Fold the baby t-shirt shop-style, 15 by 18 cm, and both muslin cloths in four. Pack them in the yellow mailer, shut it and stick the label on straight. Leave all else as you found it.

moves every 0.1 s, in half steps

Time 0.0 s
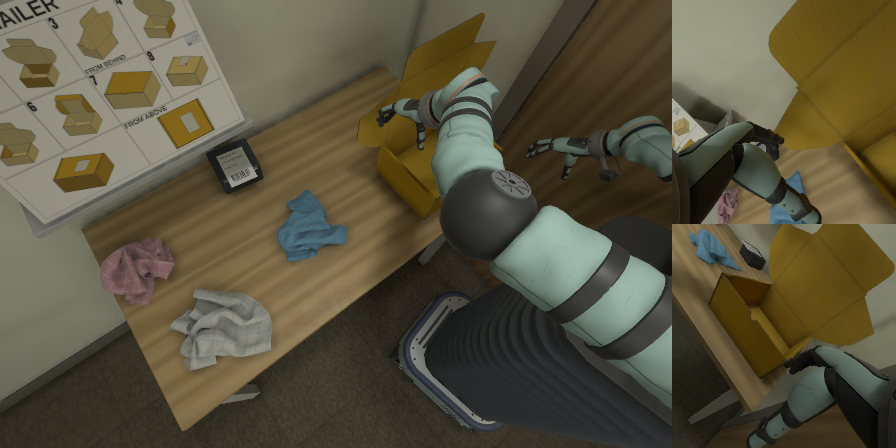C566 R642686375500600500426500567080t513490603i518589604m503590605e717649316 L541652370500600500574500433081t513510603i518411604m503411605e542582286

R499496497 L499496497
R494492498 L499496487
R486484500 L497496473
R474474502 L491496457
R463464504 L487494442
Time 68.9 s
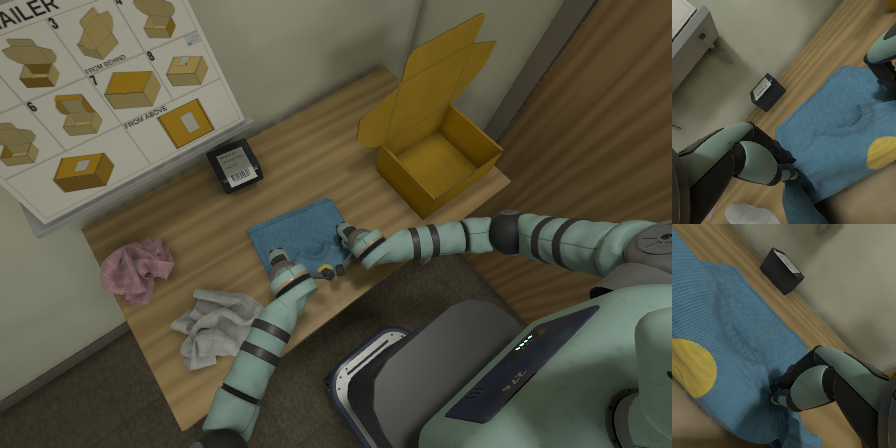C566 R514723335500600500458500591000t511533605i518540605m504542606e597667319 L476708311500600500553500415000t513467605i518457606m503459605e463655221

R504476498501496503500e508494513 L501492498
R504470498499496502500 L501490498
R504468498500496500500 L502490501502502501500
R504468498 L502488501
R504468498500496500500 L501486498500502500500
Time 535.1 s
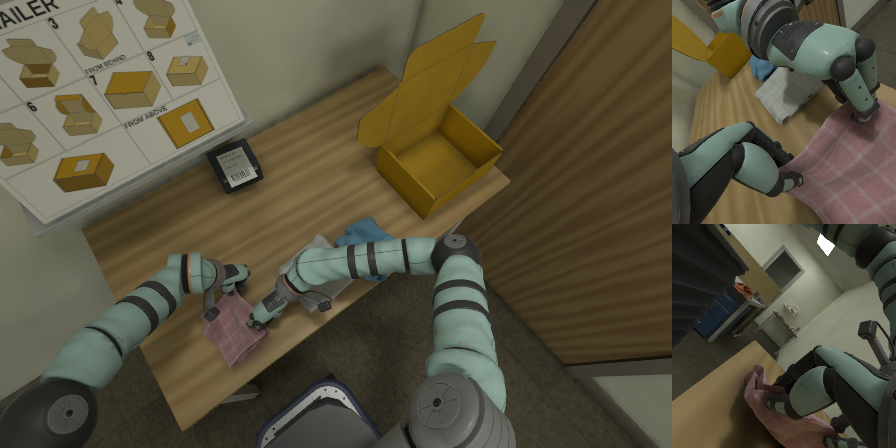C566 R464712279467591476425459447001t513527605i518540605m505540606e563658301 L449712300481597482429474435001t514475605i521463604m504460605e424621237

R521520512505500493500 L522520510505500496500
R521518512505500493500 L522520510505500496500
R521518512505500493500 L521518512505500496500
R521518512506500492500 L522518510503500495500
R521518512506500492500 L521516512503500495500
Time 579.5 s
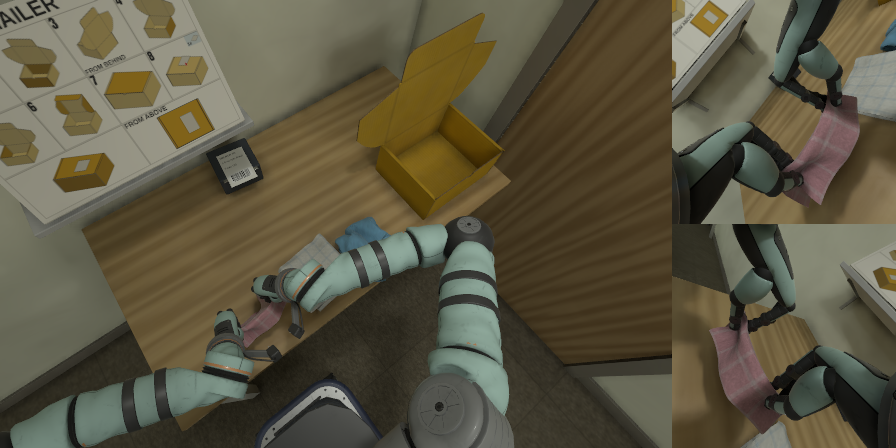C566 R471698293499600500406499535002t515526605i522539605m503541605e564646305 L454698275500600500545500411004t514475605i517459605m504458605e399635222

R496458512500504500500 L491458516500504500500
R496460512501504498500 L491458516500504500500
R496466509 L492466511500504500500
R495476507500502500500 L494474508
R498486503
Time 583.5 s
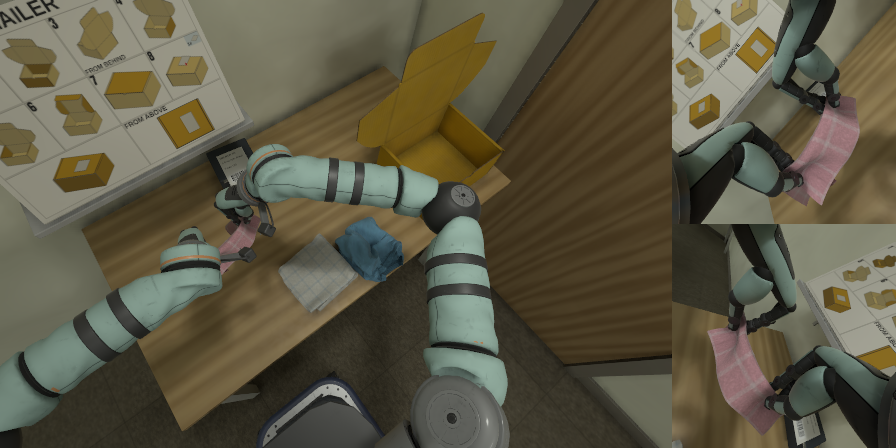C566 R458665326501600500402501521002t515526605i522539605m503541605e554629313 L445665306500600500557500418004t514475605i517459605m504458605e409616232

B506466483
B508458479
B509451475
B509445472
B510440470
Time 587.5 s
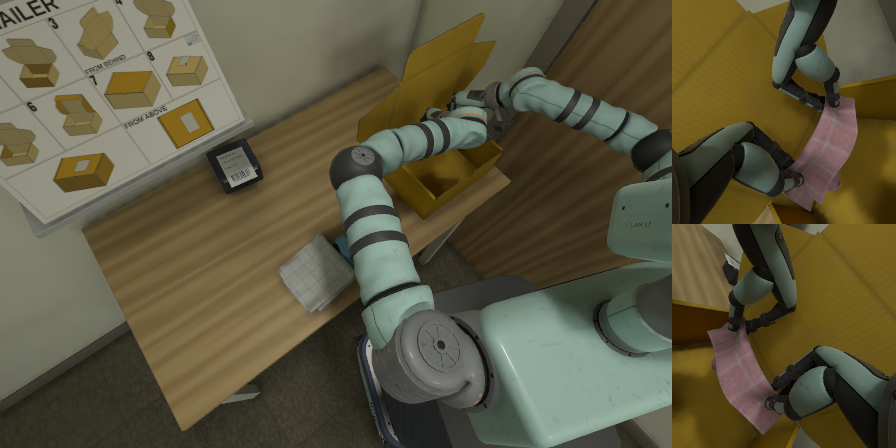C566 R586686412491599513416485553002t514526605i522539605m503541605e671645354 L566686397491599512524514404004t514475605i517459605m504458605e514630328

R488540514507500505500 L488540514508500506500
R488542514508500506500 L486542512507500505500
R489544512509500504500 L488542511508500503500
R490542510509500504500 L490542510509500504500
R493532507507500505500 L493534507507500505500e514520497
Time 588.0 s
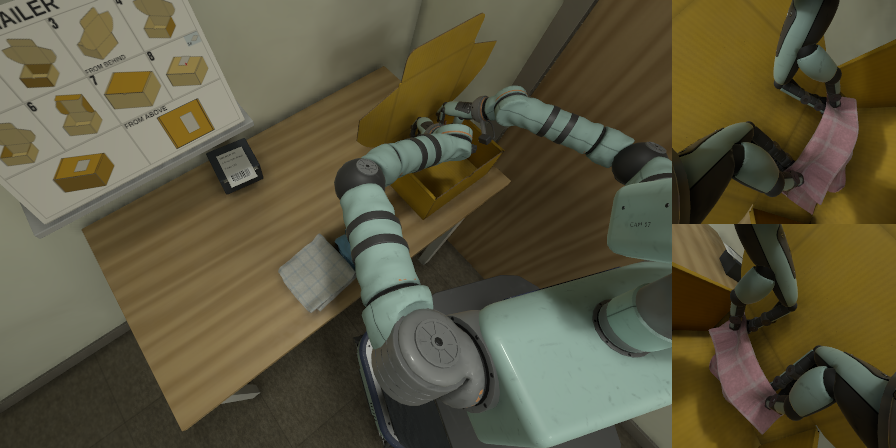C566 R582698416486597519417478552002t514526605i522539605m504541605e666654352 L563698402486597519524522405004t514475605i517459605m504458605e516638328

R495522504 L493524503505502503500e510512500
R498510499502500501500 L496510499
hold
R499496497
hold
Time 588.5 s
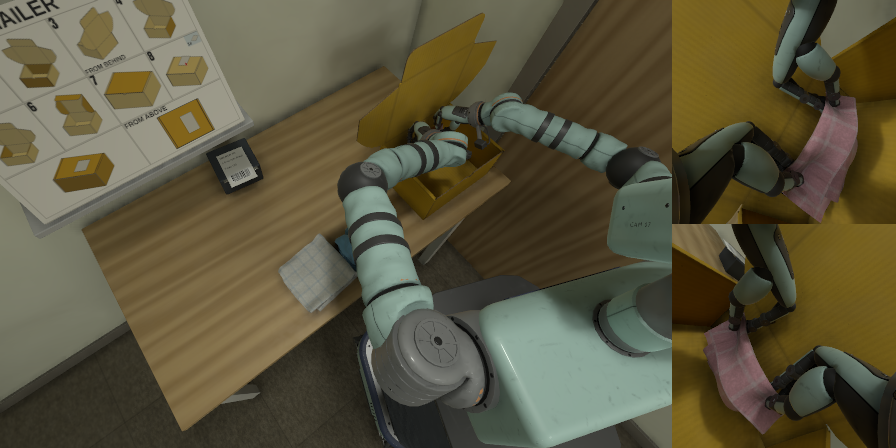C566 R582702417485597521418476551002t514526605i522539605m504541605e665656351 L562702402485597521523524406004t514475605i517459605m504458605e517639328

hold
R499498497 L499498497
R501502496 L501502496
R502504494 L502506494498498499500
R503504492 L503506492
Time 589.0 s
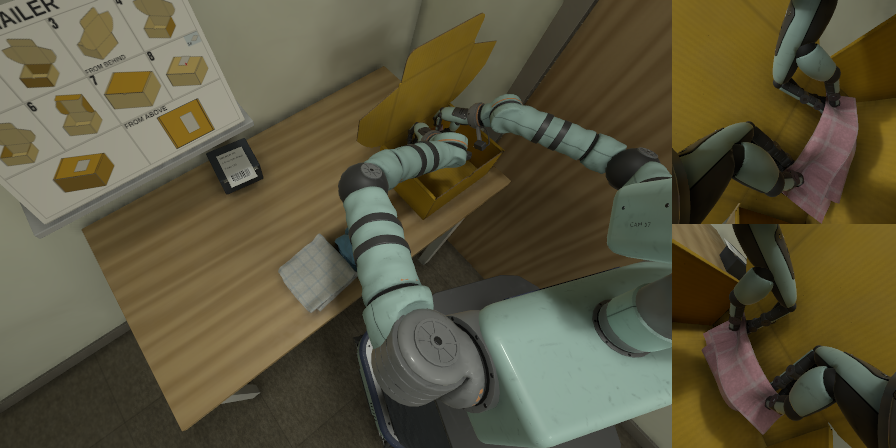C566 R582703417485597521418476551002t514526605i522539605m504541605e665656351 L562703402485597521523524406004t514475605i517459605m504458605e518640328

R504506491 L504504491
R504506491 L504506491
R503506492 L503506492
R503504492499500497500 L501504491498500499500
R503504492 L501504491
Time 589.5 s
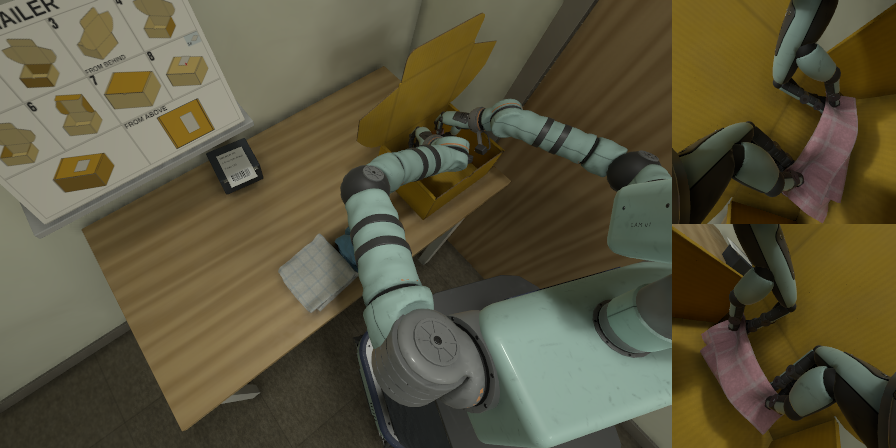C566 R583705415486597520417477551002t514526605i522539605m504541605e667658350 L564705401485597520524523406004t514475605i517459605m504458605e519642327

R503504492 L501504491
R503506492 L503506492498500499500
R504506491498500499500 L503506492
R504504491 L501504491499500497500
R504504491498500499500 L502504490
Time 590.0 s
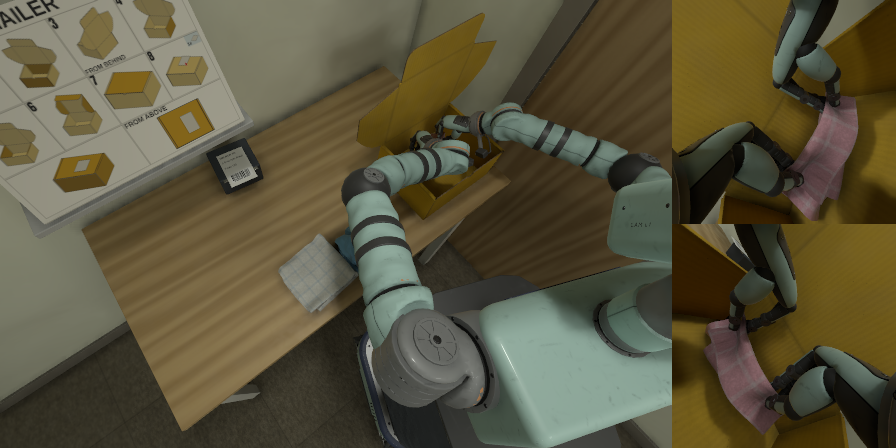C566 R585708414486597520417478552002t514526605i522539605m504541605e668659349 L565708399487597519524521405004t514475605i517459605m504458605e519643327

R502504490498500499500 L502504490498500499500
R502504490497500498500 L502504490
R504504491 L504504491498500499500
R504502491498500499500 L504504491497500498500
R504502491498500499500 L504502491
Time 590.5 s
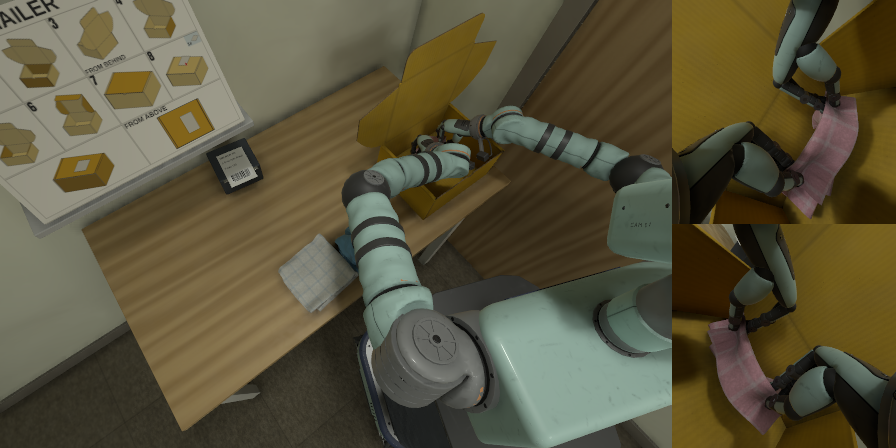C566 R586710412488598517417480552002t514526605i522539605m504541605e669659349 L566710397488598517524519405004t514475605i517459605m504458605e520644327

R504504491498500499500 L504502491498500499500
R504504491498500499500 L502502490498500499500
R504504491497500498500 L502502490498500499500
R502504490 L502504490498500499500
R504502491499500497500 L504504491498500496500
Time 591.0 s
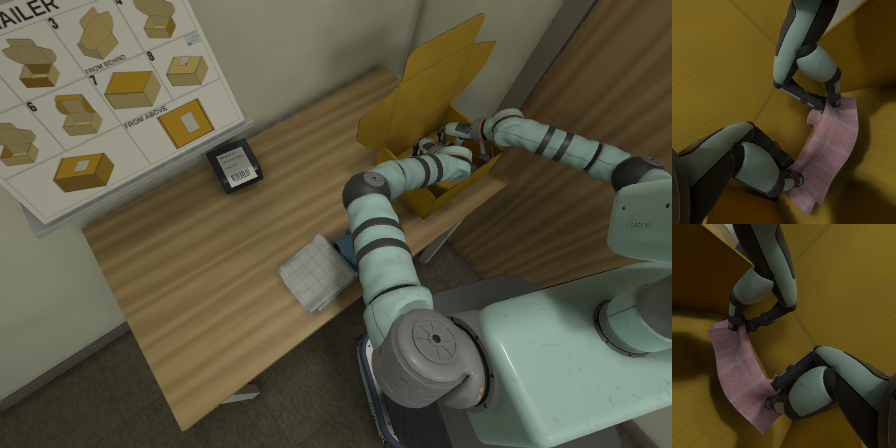C566 R587712410489598515417482553002t514526605i522539605m504541605e670659348 L568712395489598515525517405004t514475605i517459605m504458605e520646326

R504502491499500497500 L504504491
R502502490497500498500 L502502490498500499500
R502504490497500498500 L502502490497500498500
R504502491497500498500 L504502491495500497500
R504502491497500498500 L504504491
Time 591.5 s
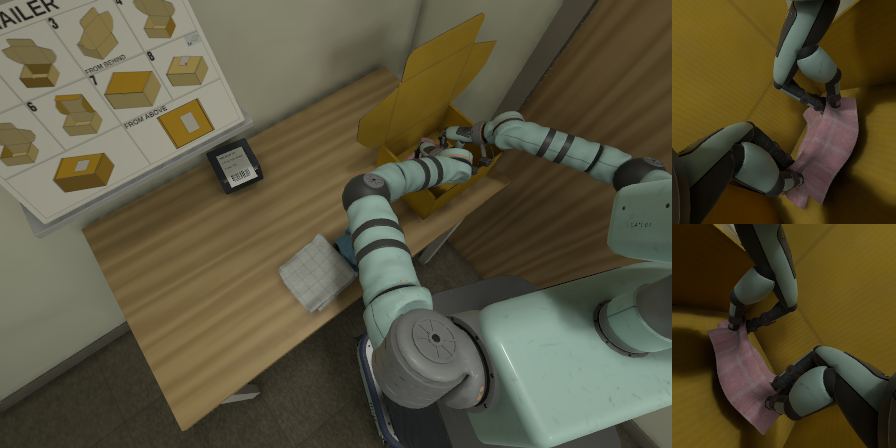C566 R589713408491599513417485553002t514526605i522539605m504541605e671660348 L569713393491599513525514404004t514475605i517459605m504458605e520647326

R504502491497500498500 L502504490497500498500
R505504489495500497500 L502502490495502497500
R504502491 L501502491e502496501
R504502491497500498500 L501502491497500498500
R504502491495500497500 L504502491495500497500
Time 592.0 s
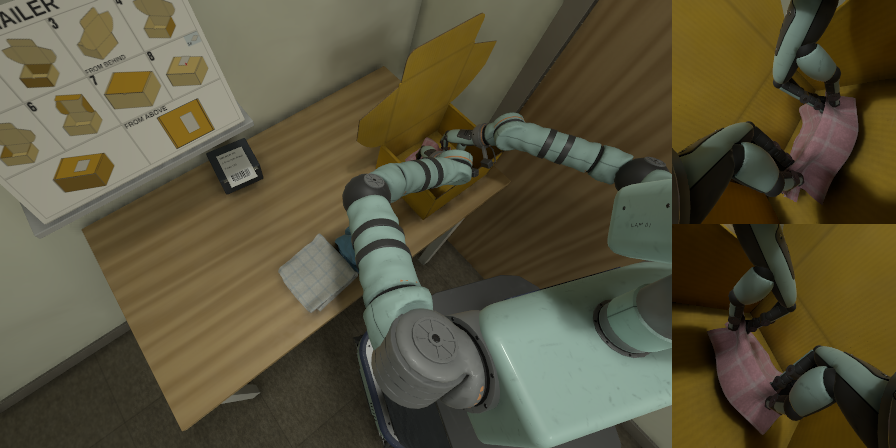C566 R590715406493599510416489554002t514526605i522539605m504541605e671659348 L570715391493599509525511404004t514475605i517459605m504458605e520647326

R504502491 L505502489
R504502491498500496500 L504502491497500498500
R504502491497500498500 L501502491497500498500
L500500493
hold
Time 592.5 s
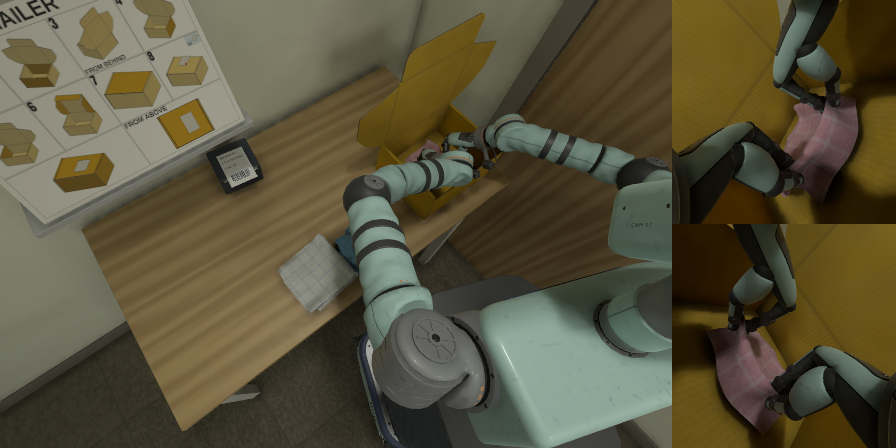C566 R592717404495600506416493554002t514526605i522539605m504541605e672659347 L572717389496600506525507403004t514475605i517459605m504458604e520647326

hold
hold
R500496493 L499496494
R502496490 L501496491
R505496489501498498500 L504496488
R506496487 L506494487
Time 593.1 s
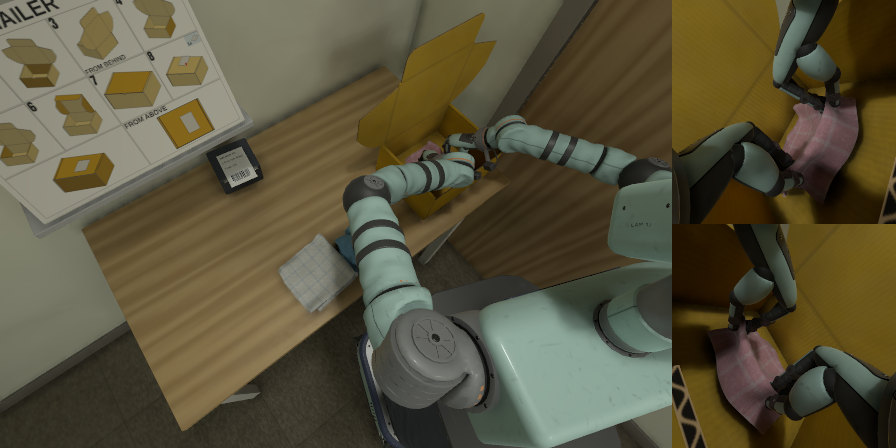C566 R592716403496600507416493554002t514526605i522539605m504541605e673659347 L573716388496600506525507403004t514475605i517459605m504458604e520647326

R505494486 L505494489503500499500
R505494489 L504496488
R503496492 L501496491
hold
R499496497
hold
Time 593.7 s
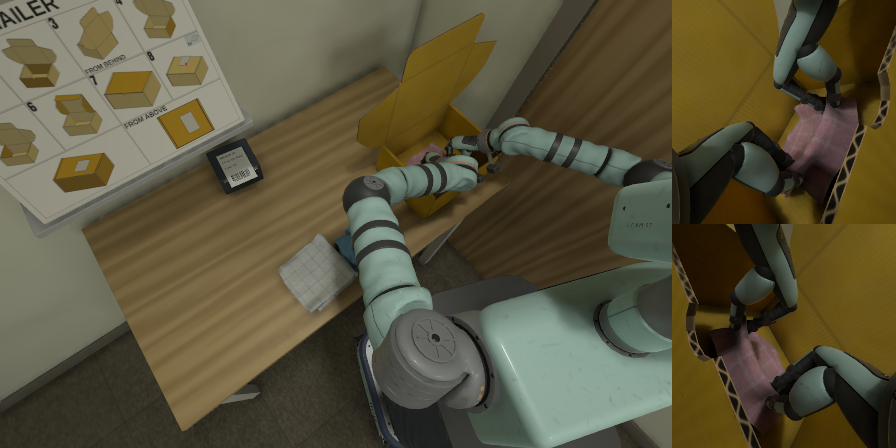C566 R594716401496600507416493553002t514526605i522539605m504541605e675659346 L574716386496600507525508403004t514475605i517459605m504458604e520648326

hold
R501496496m500494497 L499496494m499505498
R502494494t500513496i496497498m500501499 L500494493t499487496i500504498m499499500
R503494492t499501499i497509501m500512500 L503494492t499498499i501490501m499489501
R504492491t499494500i498520502m500519501 L504494491t498505499i501482500m500486500
R504492491499500502500t500492500i499521501m500517500 L502492490t498507500i500486499m500484500
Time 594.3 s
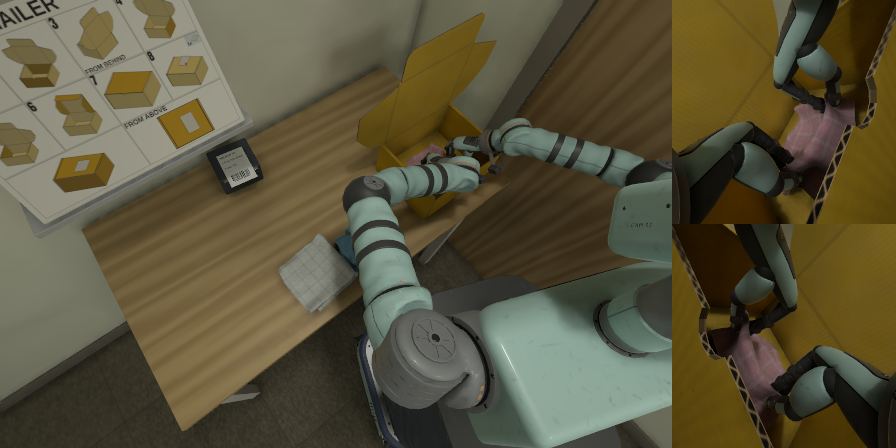C566 R595716400496600507416493553009t513526604i519545606m503550605e677659346 L575716385496600507525508403011t514474604i518452606m503450605e520648326

R501492491t500492500i498515498m500510500 L502492490499500502500t499508500i500485498
R501492491t500496500 L504494491t500504500i500493500m500494500
R504494491i499502499 L504494491498500499500t500501500i500497500m500499500
R503494492 L503494492i500500501
R502494494 L502494494
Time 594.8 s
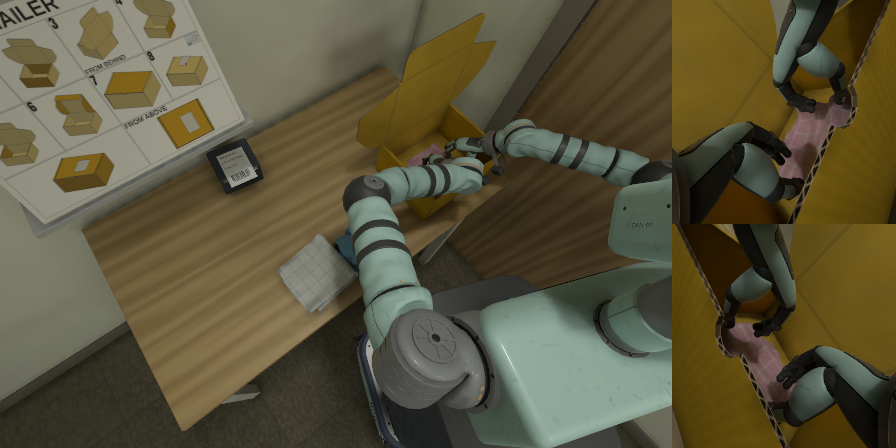C566 R596715398495600506416493553029t513519604i517560605m503560605e679658345 L576715383496600506525507403029t513481604i518440605m503440605e520647326

hold
hold
hold
R497482498498500499500 L497482498
R497464498497500498500 L497464498498500499500
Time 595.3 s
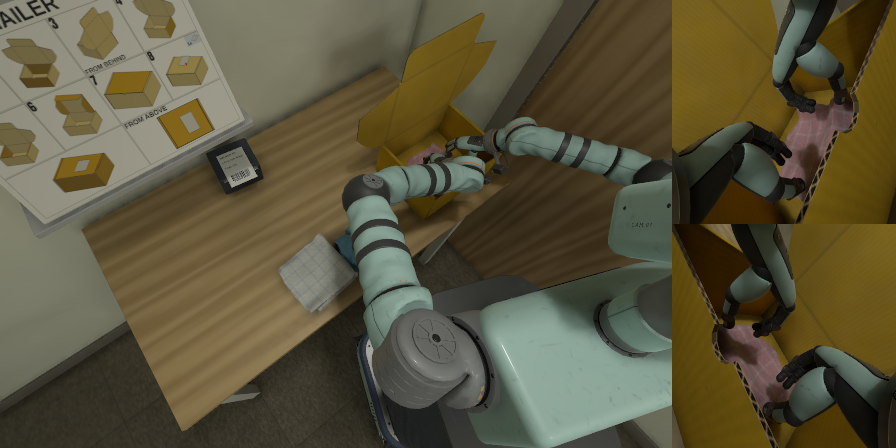C566 R596713398495600506416493554029t513519605i517560605m503560605e679657345 L576713383495600506525507403028t513481605i518440606m503441605e520647326

R496448499496500495500 L497448501495500497500e490466508
R494436501496500495500 L496438502495500497500e487460508
R494432505495500497500 L493432507495500497500e485460507
R492434509 L492432509
R489432512497500498500 L490432510497500498500
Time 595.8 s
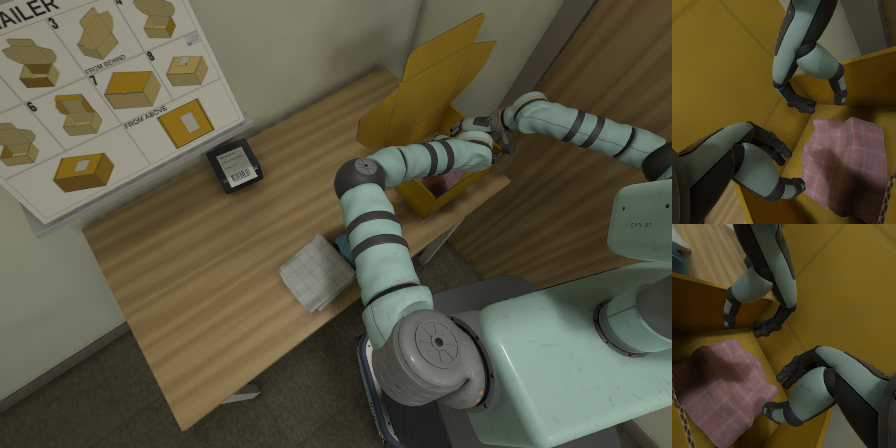C566 R594696400499600502416498554029t513519605i517560605m503560605e678648349 L575695385498600502525502403028t513481605i518440606m503441605e516637328

R489434512497500498500 L489434512
R489448512497500498500 L489446512498500499500
R492462509 L490462508498500499500
R495478504 L492478504
hold
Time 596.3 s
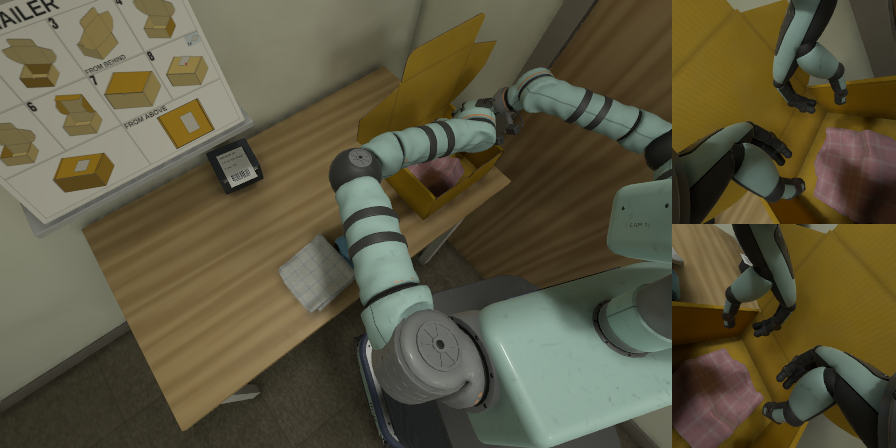C566 R592685402500600500416500554029t513519605i517560605m503560605e675641353 L572685388500600500525500403028t513481605i518440606m503441605e513630328

hold
hold
R499506494497500498500t500506500i500495500m500494500 L502508494497500498500t500494500i500506500m500505500
R499518494495500497500t500511500i500490500m500489500 L504518491495500497500t500489500i500511500m500510500
R499530494493500495500t500503500i500499500m500499500 L506530487493500493500t500495499i500504499m500501500
R500538493491500492500t500508498i500496499m500498499 L509538487491500492500t500499500i500502500m500501500
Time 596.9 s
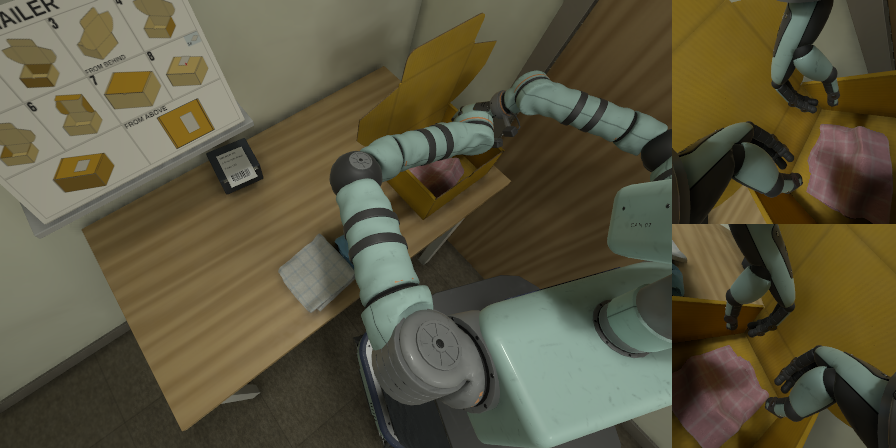C566 R593689402502600497416503554016t513525605i518554605m503554606e674643353 L573689387502600497525497403016t513475605i518446606m503446605e514633328

R502542494490500490500t500503500i500497500m500496500 L507542486490500493500t500497500i500503500m500504500
R502542494490500493500i500496500m500495500 L507542486489500492500t500496499i500504499m500503499
R501542491490500493500t500502501i500497501m500495500 L507544486489500492500t501490497i500508498m500504499
R501542491490500493500t500502500i500499500m500499500 L506544487490500493500t500498500i500502500m500502500
R502544494492500494500t501509497i500494498m500497498 L505544486492500494500t500497500i500502500m500501500
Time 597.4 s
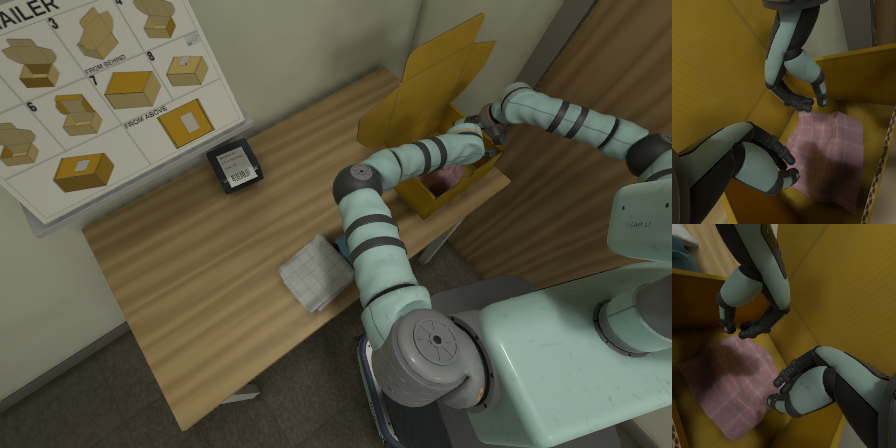C566 R594703400510599486416516553008t513529605i517551605m503550605e669647353 L577703383510599486524484404005t513468603i518452604m503449604e515641327

R502544494493502493500t499500500i500498500m500499500 L505544486493500493500t499504502i500498501m500500501
R503544492493500493500t500499500 L505544489493500493500t499500500i500501500m500501500
R503542492493500495500t499496501m500501501 L504542491493500495500t501494498i500505498m500503499
R502534494495500497500 L503534492495500497500t500501500i500499500m500501500e512516496
R502524494497500498500 L503524492497500498500t500502501
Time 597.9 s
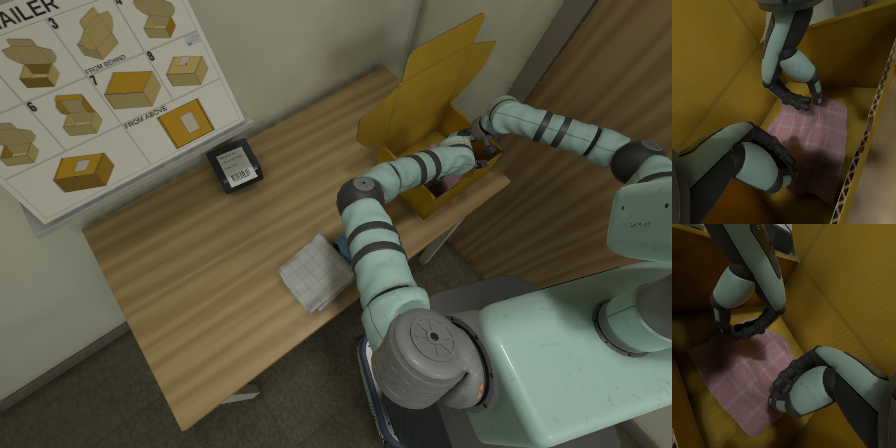C566 R595715399515597480418524551006t513530604i518549605m503549605e665653353 L578715381515597480523477406001t513467603i518455604m503452604e518648325

R501510496
L498500496t500502501
hold
hold
hold
R499500497 L498500499
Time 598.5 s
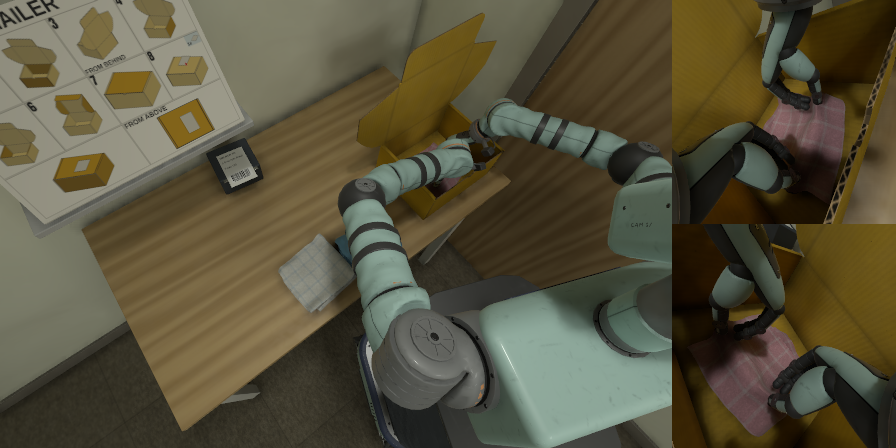C566 R595717399515597479418524551007t513530604i518549605m503549605e665653353 L579717380515597479523476406007t513471605i518451605m503451605e518649325

R499502497 L498502499
R497504498 L498506499
R497506498 L498508499
R498508499 L498508499
R498508499 L497508498
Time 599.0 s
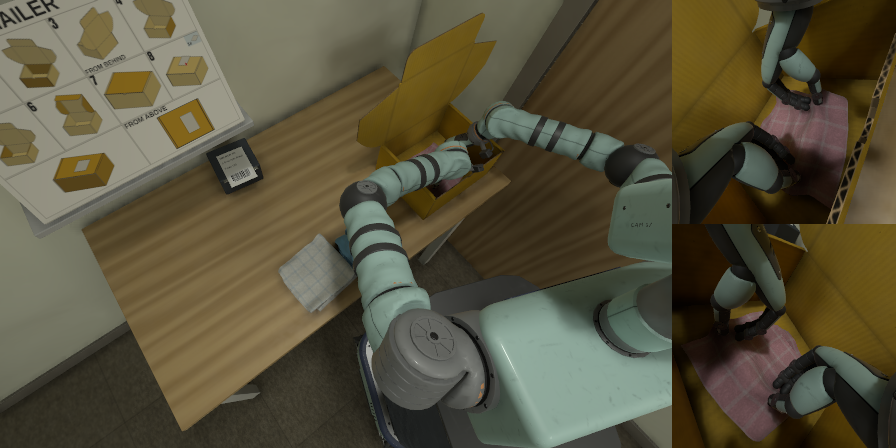C566 R595719399515597479418524551007t513529604i518549605m503549605e664655352 L578720381515597479523476406007t513471605i518451605m503451605e519650325

R498508499 L497508498
R499508497 L498506499
R499508497 L498506499
R498508499 L497508498
R497508498 L497508498
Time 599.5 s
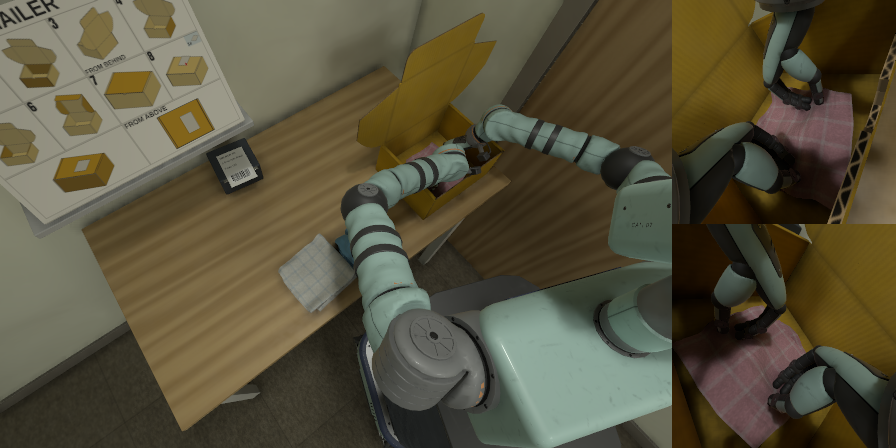C566 R595723399515597479418524551007t512529604i518549605m503549605e662656352 L578722381515597479523476406007t513471605i518451605m503451605e519652324

R497506498 L498508499
R498504499 L498506499
hold
R499496497 L499496497i500499501
hold
